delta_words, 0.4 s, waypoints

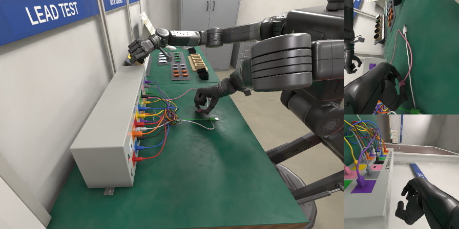R -190 247 765, -82 47 -34, 16 -37 -91, 6, tips 17 32 106, 18 62 108, 6 43 74, -10 40 66, -21 39 59. L 107 423 638, -51 82 -27, 47 0 -88, 4, tips 17 -33 106, 18 -60 107, 6 -45 63, -10 -43 56, -22 -42 51. Base. Camera 431, -1 56 83, 100 2 0

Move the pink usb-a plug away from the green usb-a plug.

R right 0 tipaway 0 close 1t500499500i500500500m500500500r500500500l500500500 L down 9 tipaway 0 close 3t500497499i501504498m500500500r500499500l501501500
